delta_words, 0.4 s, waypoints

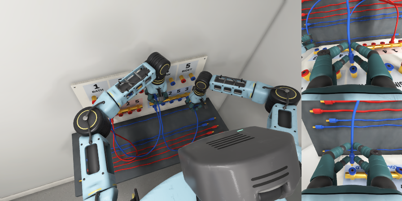R 249 824 543, -1 100 0, -95 -1 -30, 3, tips 19 -9 132, 19 10 132, -19 12 129, -19 -11 129. L 29 657 475, -1 100 2, -98 0 -18, 3, tips 19 4 131, 19 -15 130, -19 -13 130, -19 11 130. Base. Camera 970, 1 82 58, 100 -1 0

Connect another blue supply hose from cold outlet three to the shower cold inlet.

R up 1 away 3 tipaway 1 close 3t500525485i500464475m500472483r500527484 L left 1 down 1 away 3 tipaway 1 close 3t500478486i500533481m500531481r500470481
